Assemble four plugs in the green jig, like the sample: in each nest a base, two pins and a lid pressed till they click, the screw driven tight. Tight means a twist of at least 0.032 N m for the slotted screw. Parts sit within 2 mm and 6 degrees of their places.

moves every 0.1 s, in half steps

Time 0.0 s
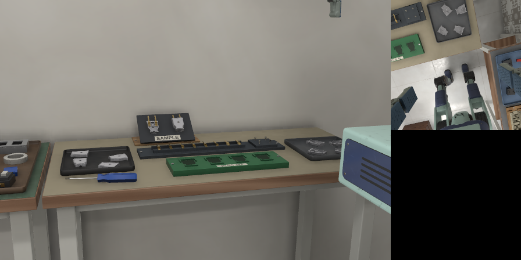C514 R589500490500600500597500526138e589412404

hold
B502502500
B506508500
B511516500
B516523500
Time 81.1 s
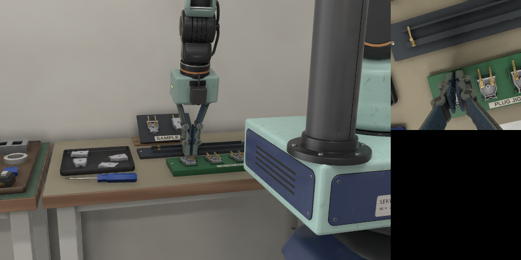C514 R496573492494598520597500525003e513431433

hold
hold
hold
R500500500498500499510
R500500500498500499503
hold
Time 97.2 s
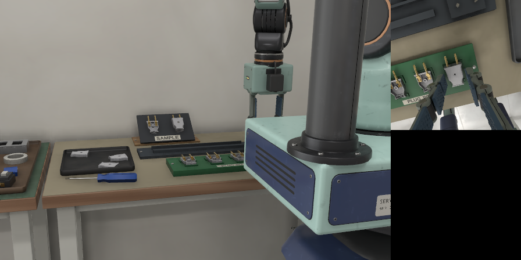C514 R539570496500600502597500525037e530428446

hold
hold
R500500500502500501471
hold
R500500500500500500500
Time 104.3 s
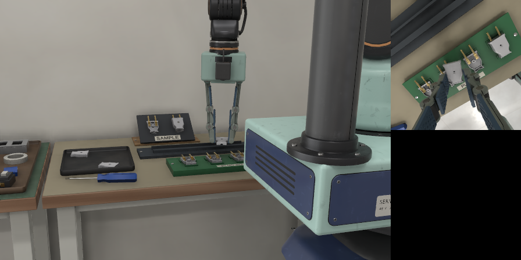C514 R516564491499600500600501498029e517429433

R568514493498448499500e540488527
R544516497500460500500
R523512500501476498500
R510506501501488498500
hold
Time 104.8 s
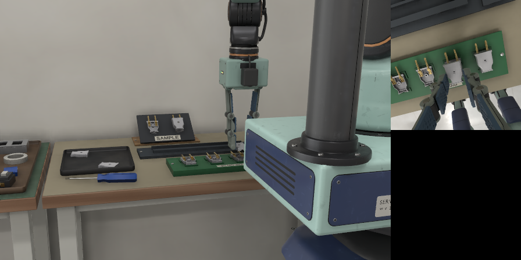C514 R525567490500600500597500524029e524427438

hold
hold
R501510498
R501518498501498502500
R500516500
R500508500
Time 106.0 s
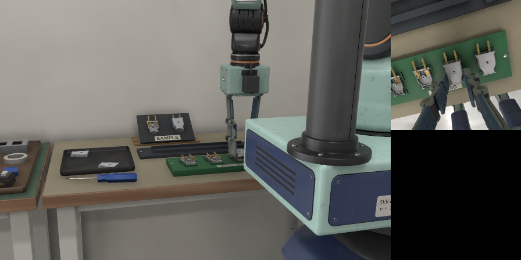C514 R525571490499600501597501525029e524428440

hold
R500502500
hold
hold
R500500500500500500510
R500500500500500500508
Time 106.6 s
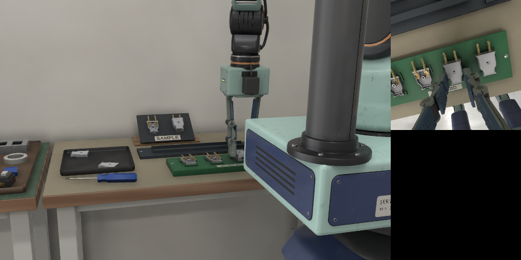C514 R525571490499600501597501525029e524429441

hold
hold
R498496506
R496488515
R494486515500500500471
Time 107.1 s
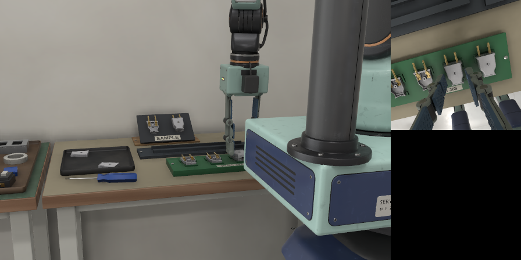C514 R525570492499600501597501525037e524429441

hold
R499498502
hold
hold
hold
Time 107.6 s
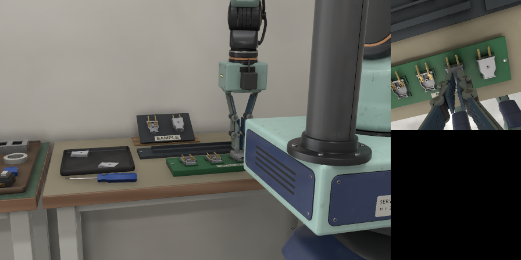C514 R524569492499600501597501525006e524428440

R500504500
R500508500
R500512500
R500514500
R500516500
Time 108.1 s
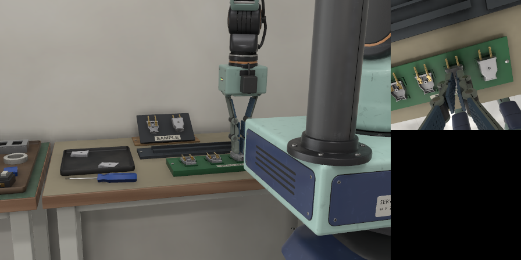C514 R524571493499600501597501525006e523429442

R500520500
R500522500
hold
hold
R500508500
R500494500
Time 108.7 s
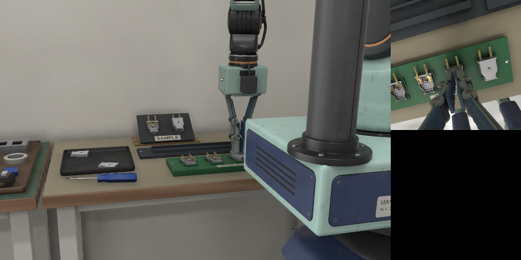C514 R524571493499600501597501525005e523430442

R500484500
R494476498500502500500
R462474502500508500500
R425474509500518500532
R399480513501536498500e440520468
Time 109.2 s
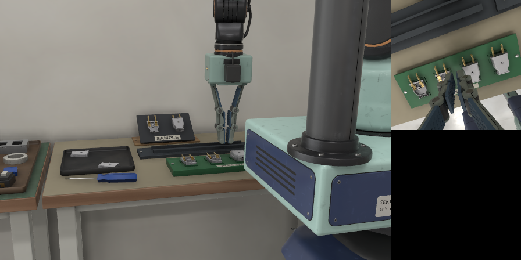C514 R514565494499600501599501515010e521428437

R389486514500550500500e428532467
R380490514500556500500e429540471
R379494513500558500500e432544476
R378498515502560501500e433550478
R378500515501560502500e436558483
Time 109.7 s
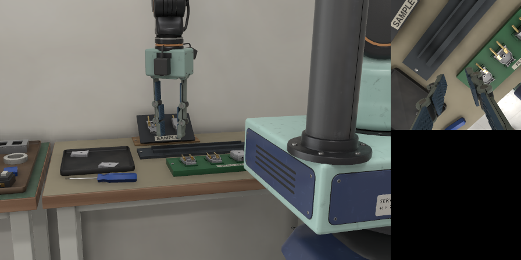C514 R481562497501600500592500462038e501440429

R378502515501558502500
R378504515501558502500
R376506515501560502500
R378508515501560502500
R380512516501558502500
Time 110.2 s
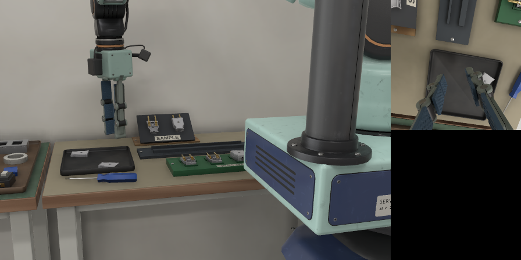C514 R448564501501600500559500419038e487459429

R386516515501558504500
R403518514501560504500
R427518512501558504500
R452514508501544504500
R473510507499526502500
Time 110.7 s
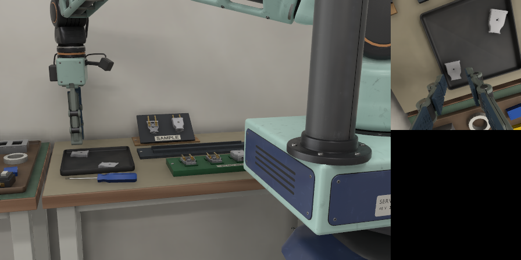C514 R427568503501600500516500401038e482479437

R488504505499512502500
hold
hold
R500500500
R499504502500500500462
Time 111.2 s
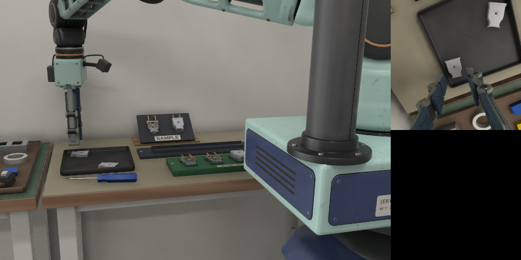C514 R427568504500600500513500401038e482481438

R508518502
R516530502
R512530501
R502522501502500501500
R500516500e496508491
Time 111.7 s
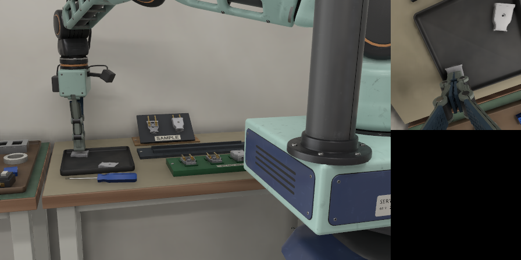C514 R428575504500600500513500401000e481482438

R501510498e495508495
R503504497e497500495
R506502493e498492491
R509502488e496488484
R512502485e495486480
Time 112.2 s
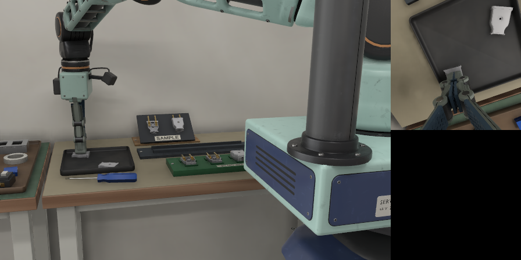C514 R430576502500600501513501401000e481481435

R510502486
R506500491
R503492495
R501482498500500500537
R494470498
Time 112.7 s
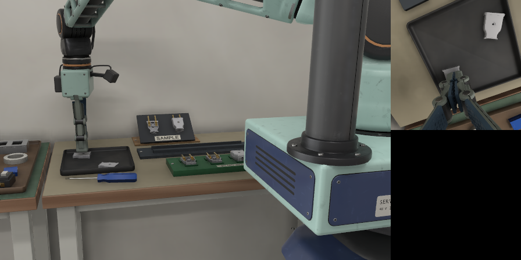C514 R431573500500600501513501401004e480478432

R488466499
R488478499
R496494501
hold
hold
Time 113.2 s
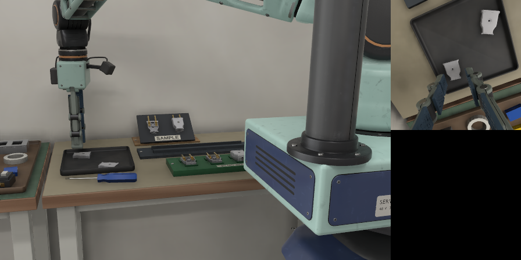C514 R429569500500600501513501401037e481477433

R498516501
R495530505498498499500
R497532505
R499524502
R500512500
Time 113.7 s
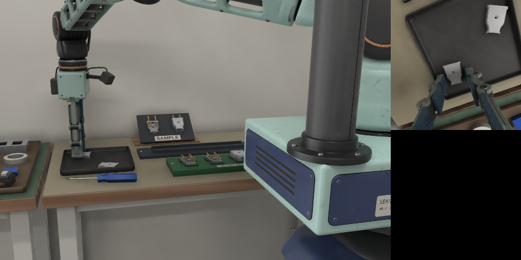C514 R429576501500600500514500401037e481481435

R500506500
hold
R500500500500500500484
hold
hold
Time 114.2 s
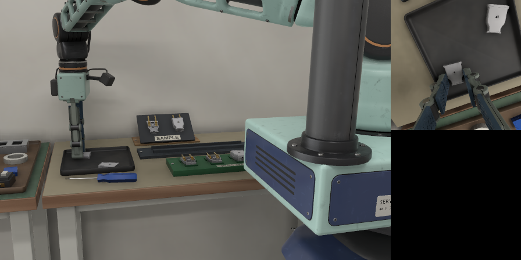C514 R429576501500600500514500401029e480482435

hold
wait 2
R500486500
R504470499500498500500
R533458494500490500500
R565458488500480500500e509428459
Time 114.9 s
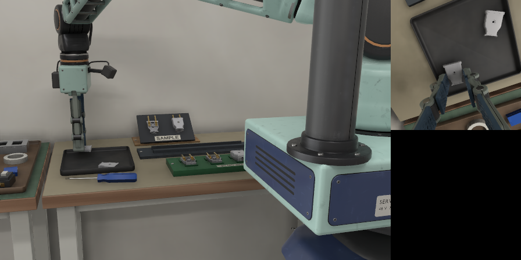C514 R431571501500600500517500401029e481476433

R591464483500460500500e516416455
R605472478501442498500
R614480476499434496500
R618484477499432496500
R619490480499432498500
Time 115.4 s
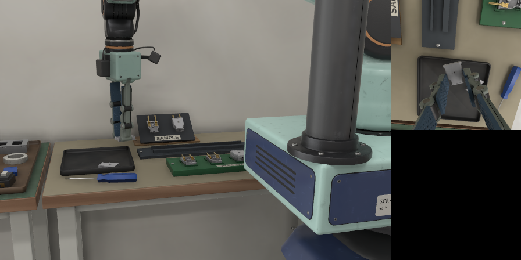C514 R459563495499600500563501422029e490452424

R622492478499432498500e556430500
R622496478499432498500e557438505
R622500478499432498500
R619506482499434498500
R615510481499432498500
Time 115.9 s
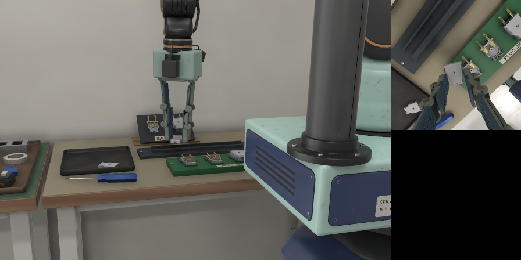C514 R492563489499600500597501474029e507434427

R595514484499432498500
R573514488499436498500
R547514494499452498500
R528512495500470500500
R513508499500484500500
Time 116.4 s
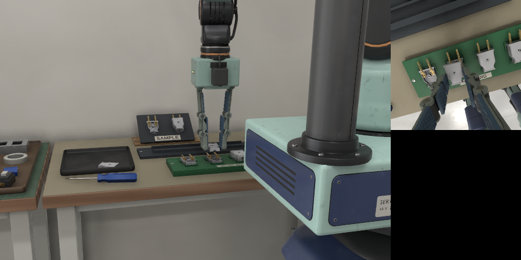C514 R510567487500600499597501523029e518428433

hold
hold
R498500499
hold
R502508499
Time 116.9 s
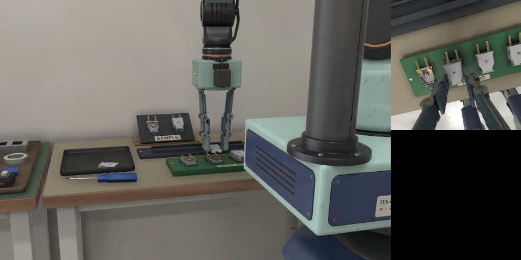C514 R510567487500600499597500526029e518428434

R502516499
R502516501
R501510502
hold
hold
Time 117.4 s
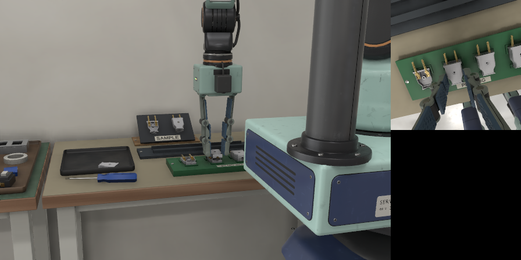C514 R511570487500600499597501525029e517430436

hold
hold
R499500498
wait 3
R501500502
hold
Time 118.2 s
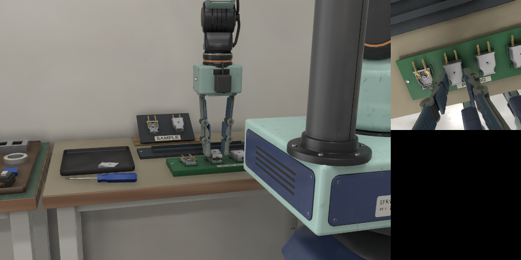C514 R511570487500600499597501525029e517430435

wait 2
R500502500
R500504500
R500504500
R500504500
hold
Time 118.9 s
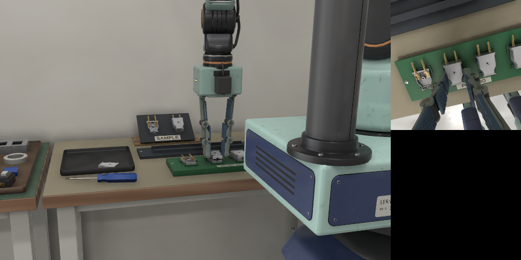C514 R511571487500600499597500525029e517430436

hold
hold
R500500500500500500510
R500500500500500500508
hold
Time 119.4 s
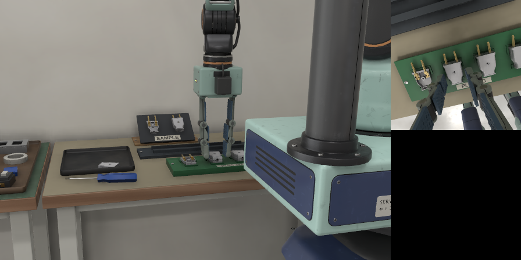C514 R511571487500600499597500525037e517430436

hold
R497496505
R494488513e493500494
R496488514500500500471
hold
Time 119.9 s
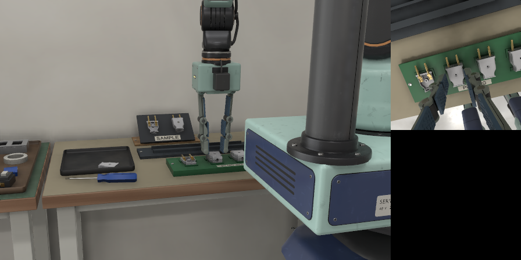C514 R510569489500600499597501525026e516430436

hold
R500500500
hold
hold
R500502500
R500506500
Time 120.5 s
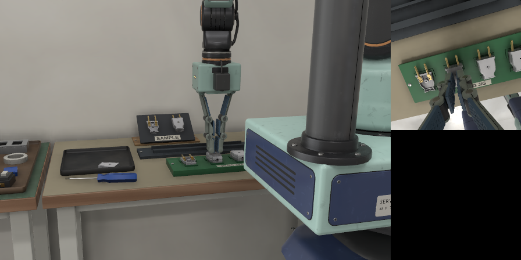C514 R510569489500600499597501525006e516430436

R500512500
R500516500
R500516500
R500522500
R500522500
